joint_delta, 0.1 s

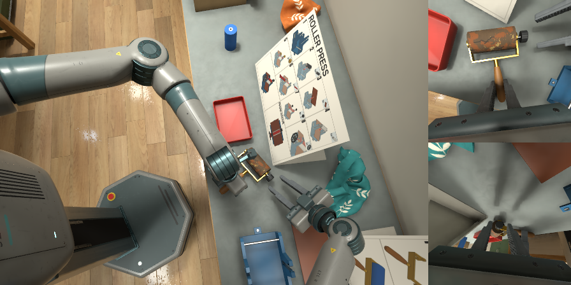R joints 59 41 -74 68 -63 69 -93, 648 -207 60, -12 70 -71, -97 -23 -6, 42. L joints 65 5 -93 91 63 -78 98, 519 -124 23, 5 -12 -99, 16 -98 12, 23. Torso joints 788. Base. Camera 458 -200 890, 9 26 -96, 87 -49 -5

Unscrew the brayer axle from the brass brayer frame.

R498499495489504498536500 L509457483449515457496490 B500500500
